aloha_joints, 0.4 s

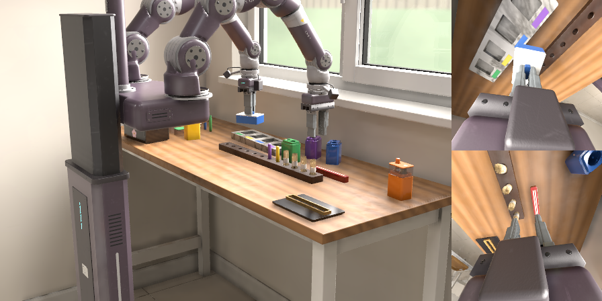R joints 6 34 32 79 0 35 -96, 489 -228 963, 0 0 -100, 100 0 0, 34. L joints -2 41 22 77 0 39 -62, 521 179 967, 0 -1 -100, -90 -44 0, 11. Torso joints 798. Base. Camera -721 -1583 1371, 52 81 -25, 84 -54 -1
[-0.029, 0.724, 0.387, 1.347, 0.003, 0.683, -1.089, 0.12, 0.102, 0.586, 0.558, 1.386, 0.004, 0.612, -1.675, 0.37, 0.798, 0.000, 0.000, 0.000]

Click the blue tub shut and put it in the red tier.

[-0.028, 0.723, 0.387, 1.348, 0.001, 0.684, -1.090, 0.00, 0.100, 0.584, 0.559, 1.388, 0.005, 0.611, -1.674, 0.37, 0.798, -0.004, 0.006, 0.018]
